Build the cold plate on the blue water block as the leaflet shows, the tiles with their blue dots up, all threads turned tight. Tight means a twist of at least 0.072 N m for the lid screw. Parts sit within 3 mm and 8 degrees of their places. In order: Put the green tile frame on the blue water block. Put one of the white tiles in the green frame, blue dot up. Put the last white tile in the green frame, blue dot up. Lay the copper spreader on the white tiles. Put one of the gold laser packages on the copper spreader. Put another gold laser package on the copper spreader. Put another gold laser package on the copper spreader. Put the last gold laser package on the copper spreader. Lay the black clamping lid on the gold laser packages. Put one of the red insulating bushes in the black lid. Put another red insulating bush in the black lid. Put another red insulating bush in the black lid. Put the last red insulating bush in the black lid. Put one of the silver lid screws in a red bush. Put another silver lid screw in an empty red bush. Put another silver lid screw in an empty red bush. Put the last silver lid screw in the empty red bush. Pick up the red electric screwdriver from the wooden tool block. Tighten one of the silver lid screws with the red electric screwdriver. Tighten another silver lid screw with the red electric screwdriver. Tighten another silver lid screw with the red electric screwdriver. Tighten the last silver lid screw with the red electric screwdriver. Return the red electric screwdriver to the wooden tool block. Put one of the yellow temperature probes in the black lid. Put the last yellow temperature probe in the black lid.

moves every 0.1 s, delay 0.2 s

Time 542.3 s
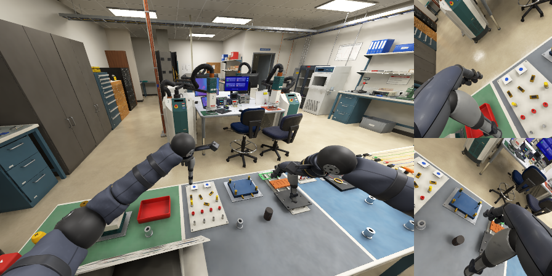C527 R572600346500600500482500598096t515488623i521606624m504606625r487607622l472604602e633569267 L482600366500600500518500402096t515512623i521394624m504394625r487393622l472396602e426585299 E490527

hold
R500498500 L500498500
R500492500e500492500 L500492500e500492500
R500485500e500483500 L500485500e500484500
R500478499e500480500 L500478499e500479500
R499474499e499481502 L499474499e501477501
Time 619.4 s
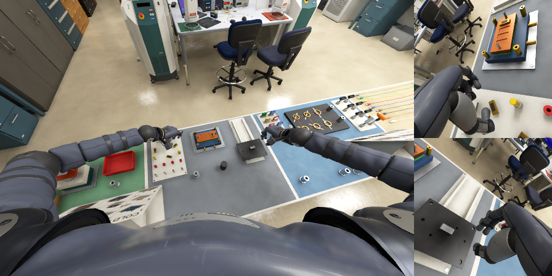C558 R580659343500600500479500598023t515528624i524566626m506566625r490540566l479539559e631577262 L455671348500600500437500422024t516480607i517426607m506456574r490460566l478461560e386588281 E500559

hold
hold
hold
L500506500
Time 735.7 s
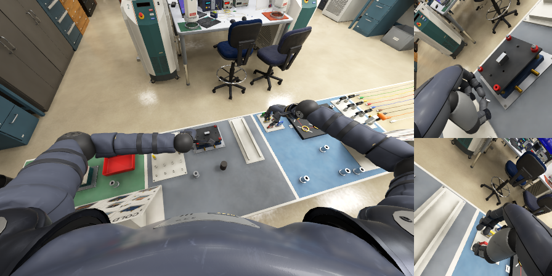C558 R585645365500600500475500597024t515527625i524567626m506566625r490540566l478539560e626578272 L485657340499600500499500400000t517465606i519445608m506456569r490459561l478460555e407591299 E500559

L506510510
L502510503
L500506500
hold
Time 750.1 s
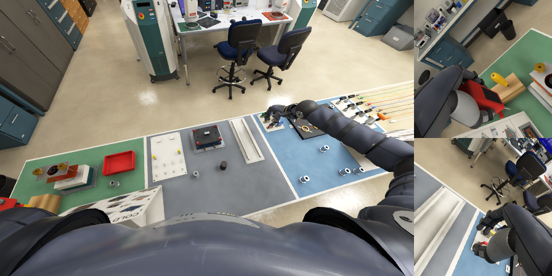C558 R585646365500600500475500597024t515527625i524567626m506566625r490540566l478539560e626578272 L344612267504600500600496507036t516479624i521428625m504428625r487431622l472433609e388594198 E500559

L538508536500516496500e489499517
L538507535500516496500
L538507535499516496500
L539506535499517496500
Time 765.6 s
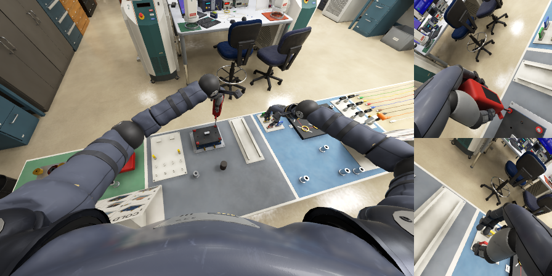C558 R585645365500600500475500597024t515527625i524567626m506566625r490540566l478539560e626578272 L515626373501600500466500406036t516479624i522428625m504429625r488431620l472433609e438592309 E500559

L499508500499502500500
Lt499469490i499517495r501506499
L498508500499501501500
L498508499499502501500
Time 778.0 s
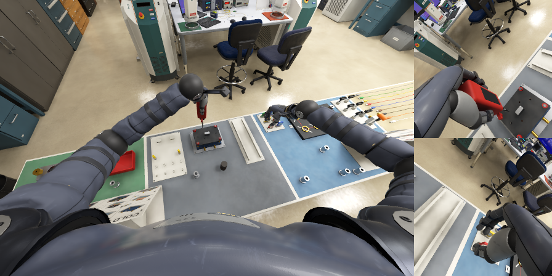C558 R585646365500600500475500597024t515527625i524567626m506566625r490540566l478539560e627578272 L494616363502600499484499401037t513480624i521428625m504429625r487430621l472433609e420595302 E500559

L485508505500503500500
L493510502500502500500
L498507500
hold
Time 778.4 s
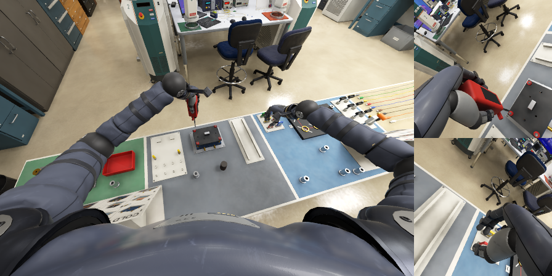C558 R585646365500600500475500597024t515527625i524567626m506566625r490540566l478539560e627578272 L486620366502600499476499403037t514480624i522428626m504429625r487430621l472433609e414596299 E500559

hold
Lt504468491r501507498
hold
L499501499
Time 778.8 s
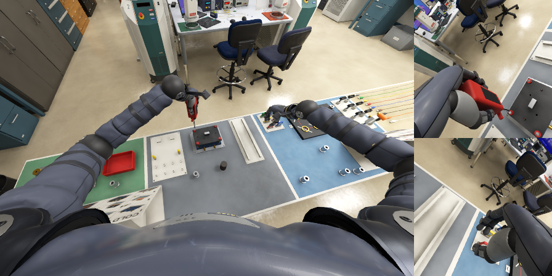C558 R585646365500600500475500597024t515527625i524567626m506566625r490540566l478539560e626578272 L485621366502600499475499403037t514480624i522428626m504429625r487430621l472433609e414596299 E500559

L497504497501500500500
L497505497
L499505498
L500506499
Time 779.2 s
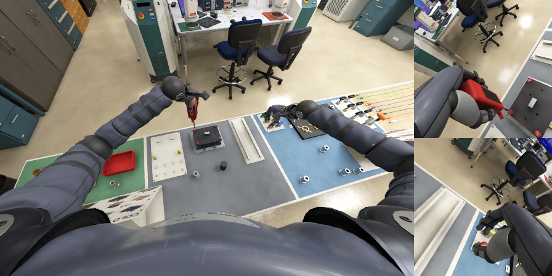C558 R585646365500600500475500597024t515527625i524567626m506566625r490540566l478539560e626578272 L484623365502600500476500403037t516480625i522428626m504429625r488431621l472433609e413597298 E500559

L500508499
L500506500
L500504499500500501500
hold
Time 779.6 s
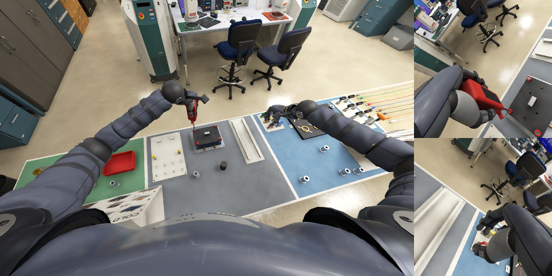C558 R585646365500600500475500597024t515527625i524567626m506566625r490540566l478539560e626578272 L485625365502600500475501403036t516480625i522428626m504429625r488431620l472433609e413598297 E500559

hold
L499504501
hold
L499505500
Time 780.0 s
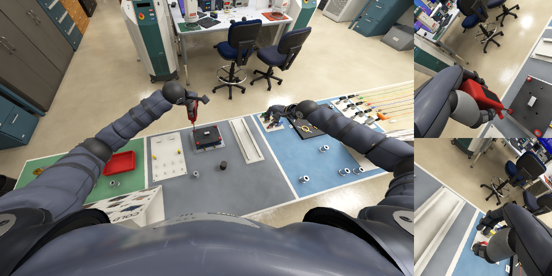C558 R585646365500600500475500597024t515527625i524567626m506566625r490540566l478539560e626578272 L485625365502600500475501403036t516480625i522428626m504429625r488431620l472433609e413598297 E500559

L499506500500501500500
L499507500500502500500
hold
L498507500499501500500t500469490i499518495m500506499
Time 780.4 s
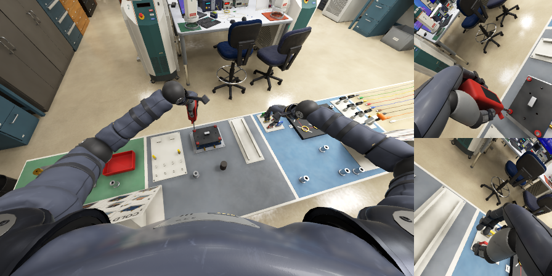C558 R585646365500600500475500597024t515527625i524567626m506566625r490540566l478539560e626578272 L485625365502600501474501403036t516479625i522428626m504429625r488431620l472433609e413598297 E500559

L498507500499502500500
L499508500499502501500
L499508500499502501500
hold
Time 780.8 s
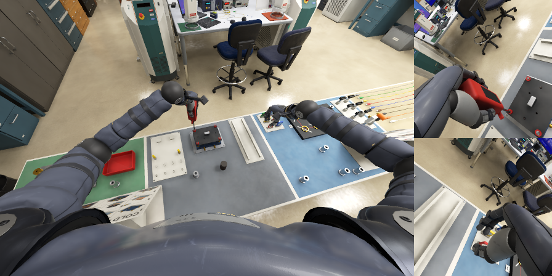C558 R585646365500600500475500597024t515527625i524567626m506566625r490540566l478539560e626578272 L485625365502600501472501404036t516479624i521428626m504429626r488431620l472433609e412598297 E500559

L498507500499501500500
L499508500499502500500
hold
L498508499499502501500
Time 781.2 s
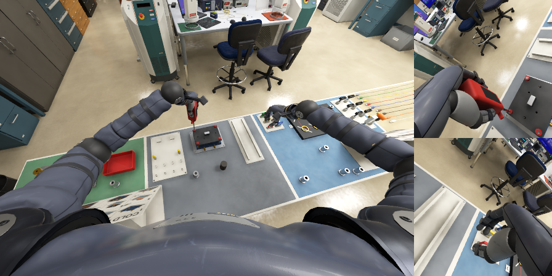C558 R585646365500600500475500597024t515527625i524567626m506566625r490540566l478539560e626578272 L485626365502600500470501405036t516479624i521428625m504429626r488431620l472433609e412597297 E500559

hold
L498508500499502500500
L499508500499502500500
hold
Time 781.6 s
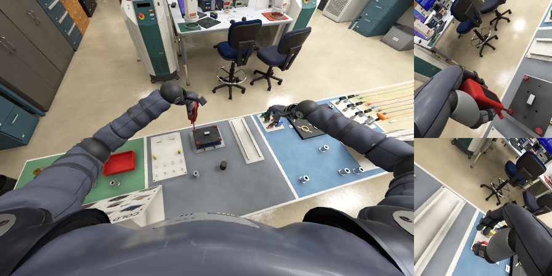C558 R585646365500600500475500597024t515527625i524567626m506566625r490540566l478539560e626578272 L485626365502600501467501406036t516479624i521428625m504429626r488431620l472433609e411597297 E500559

L498508499499502500500
hold
L498508500499502501500
hold
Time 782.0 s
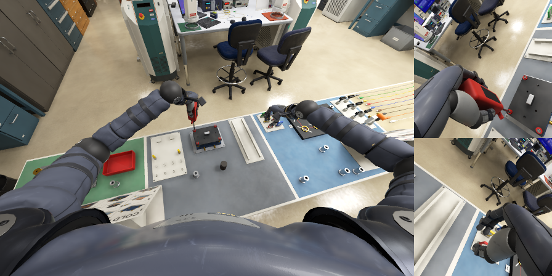C558 R585646365500600500475500597024t515527625i524567626m506566625r490540566l478539560e626578272 L485626365502600500464501407036t516479624i521428625m504429626r488431620l472433609e411597297 E500559

L499508500499502500500t499469491
hold
L498508499499501500500
L498508499499502501500
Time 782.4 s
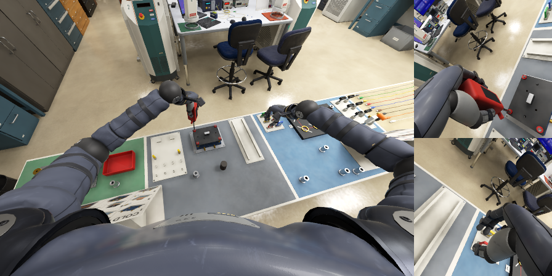C558 R585646365500600500475500597024t515527625i524567626m506566625r490540566l478539560e626578272 L485626365502600500462501408036t516479624i521428625m504429626r488431620l472433609e410597297 E500559

hold
L499508500499502500500
hold
L499508500499501500500
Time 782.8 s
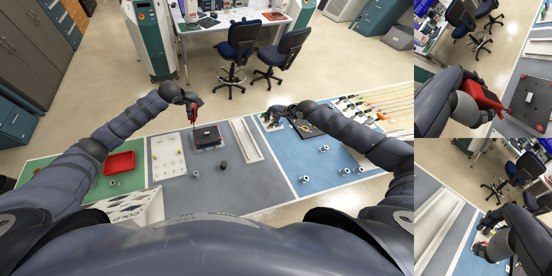C558 R585646365500600500475500597024t515527625i524567626m506566625r490540566l478539560e626578272 L485626365501600500460501408036t515480624i521428625m504429626r488431620l472433609e410597297 E500559

hold
hold
L498507500500501501500
hold
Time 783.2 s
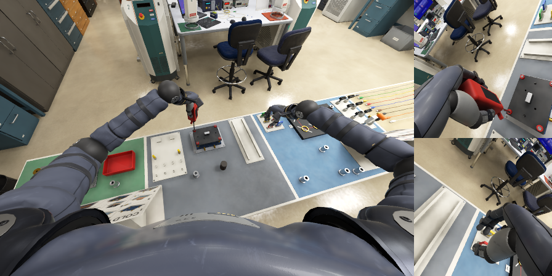C558 R585646365500600500475500597024t515527625i524567626m506566625r490540566l478539560e626578272 L485626365502600500458501409036t516480624i521428625m504429626r488431620l472433609e410597297 E500559

L499508500499501500500
L499508500
hold
Lt496469490m500505499
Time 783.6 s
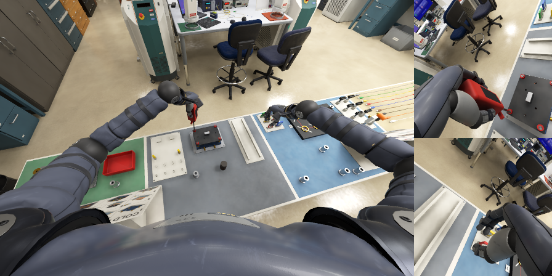C558 R585646365500600500475500597024t515527625i524567626m506566625r490540566l478539560e626578272 L485626365502600500458501409036t517480624i521427625m504430625r488433620l472433609e410597297 E500559

L500500501500500500500
Lt491469490i501520495r500503499
hold
Lt486470490i502522495m501505499r500498502
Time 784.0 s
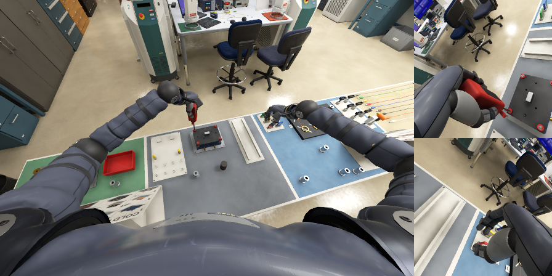C558 R585646365500600500475500597024t515527625i524567626m506566625r490540566l478539560e626578272 L484626365502600500460501409036t523479624i519426625m504431625r488436619l472433609e410597296 E500559

Li499513497m502510497r500501501
Li498510497r501503500
L500502500t490474490m502512496r501505499
L500505500499502500500
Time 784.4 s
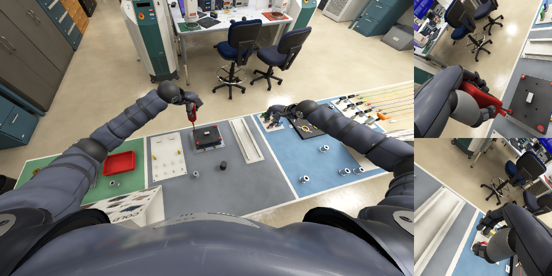C558 R585646365500600500475500597024t515527625i524567626m506566625r490540566l478539560e626578272 L484626365502600501459501409031t519475624i523433625m502427627r487434621l472433609e410597296 E500559

L500506500499503500500
L500507500t489474491r501505498
L500506500499503500500
L499506500499503500500
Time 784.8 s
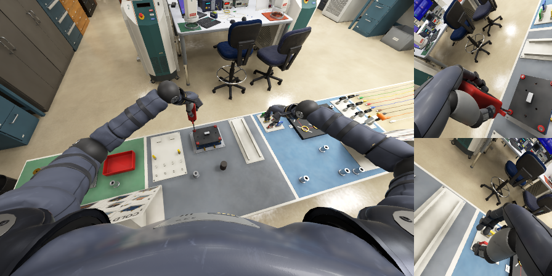C558 R585646365500600500475500597024t515527625i524567626m506566625r490540566l478539560e626578272 L485627366502600501457502410031t518475623i522433625m501427626r488434621l472433609e410597297 E500559

L499507500499503500500t489474491m504513496
L499507500499503500500
L500506499499503500500t486475491
L500506499499504500500
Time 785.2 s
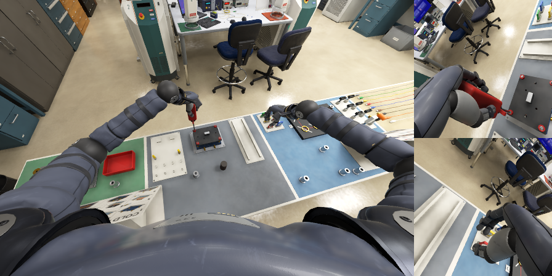C558 R585646365500600500475500597024t515527625i524567626m506566625r490540566l478539560e626578272 L484627366502600501456502410030t522474623i522432625m501427626r488436620l472433609e410597297 E500559

hold
L500507499
L500499501500500500500
hold
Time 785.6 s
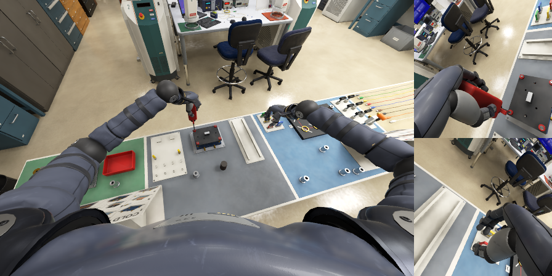C558 R585646365500600500475500597024t515527625i524567626m506566625r490540566l478539560e626578272 L484627366503600501455502411030t522474623i522432625m501427626r488436620l472433609e409596296 E500559

L500500501
hold
hold
L500500501500495500500
L500500501500487500500
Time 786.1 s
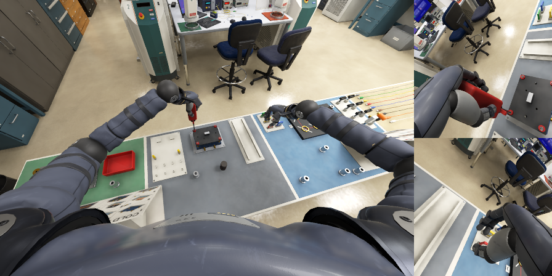C558 R585646365500600500475500597024t515527625i524567626m506566625r490540566l478539560e626578272 L484626366502600501456502410030t522474624i522432625m502427626r488435620l472433609e410597296 E500559

L500500501500484500500
L500500501500484500500
L499500501500484500500t489474490i499509498m503514496
L499500501501484500500
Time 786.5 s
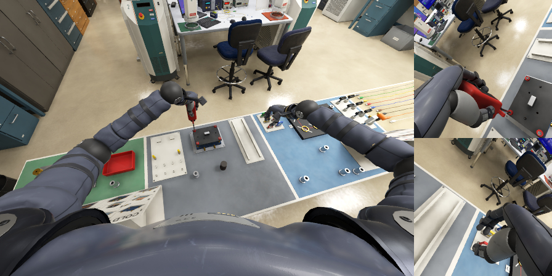C558 R585646365500600500475500597024t515527625i524567626m506566625r490540566l478539560e626578272 L484626366502600501475501403031t515476624i522433624m503426626r488432621l472433609e414599297 E500559

L500500501501484500500t494474491i499506499
L500500500500484500500
L500500500500483500500t500473492i499503499r501510497l499501500
L500500501500484500500t503473492i499502499
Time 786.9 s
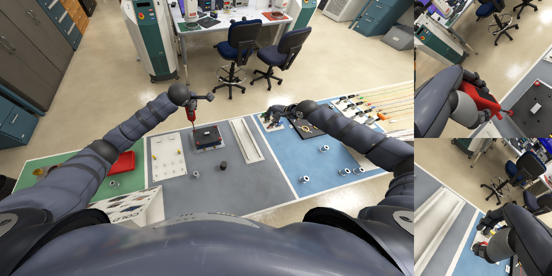C558 R585646365500600500475500597024t515527625i524567626m506566625r490540566l478539560e626578272 L484626366502600502501502400031t507477623i522436624m504426627r488429621l472432609e419601297 E500559

L500500500500490500500
L500500500t505473492l501500500
hold
Lt506472492i498502499
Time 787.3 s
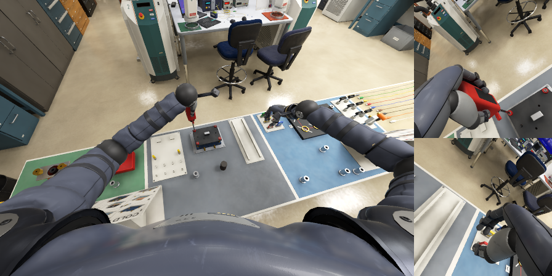C558 R585646365500600500475500597024t515527625i524567626m506566625r490540566l478539560e626578272 L484626367502600502519502402031t507477623i522436624m504426627r488428621l471433609e423602298 E500559

hold
L500499500500498500500t508472492l499501500
L500497501500497500500
L499494501500497500500t510472492r501510496l499500500
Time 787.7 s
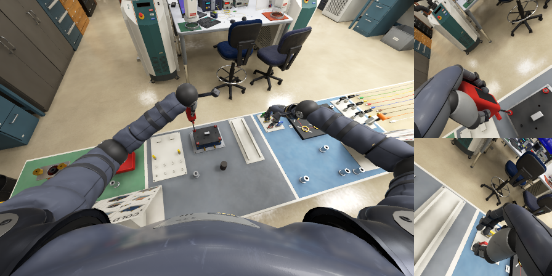C558 R585646365500600500475500597024t515527625i524567626m506566625r490540566l478539560e626578272 L484626367502600502519502402031t508477623i522436624m504425627r488428621l472432609e424602298 E500559

L499489501500497500500l501499500
L499483501t511469491i498506499m500518495r500510496l502503499
L499477501t509467489i498513496m500517495r500503500e500490508
L499477500
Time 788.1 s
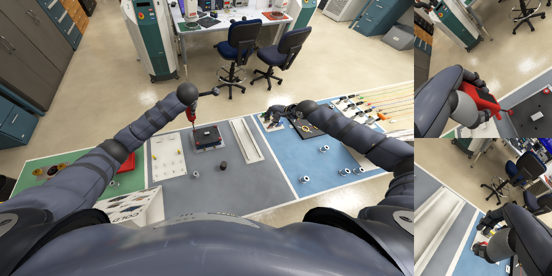C558 R585646364500600500475500597024t515527625i524567626m506566625r490540566l478539560e626578271 L484626366502600500522500402031t509477624i522436624m505425627r488428621l471432609e424602298 E500559

hold
hold
Li499512496m501518494
hold
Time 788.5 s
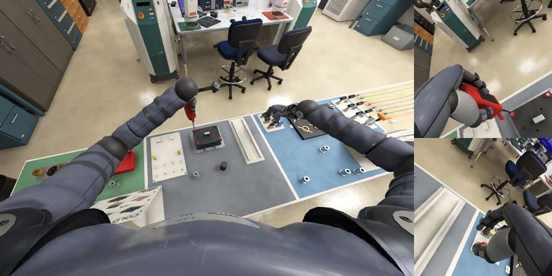C558 R585646365500600500475500597024t515527625i524567626m506566625r490540566l478539560e626578272 L484620367502600502523502403029t515475624i522438624m503426628r488428621l471435609e424599300 E500559

L500501501
L500501501
L500500500
hold
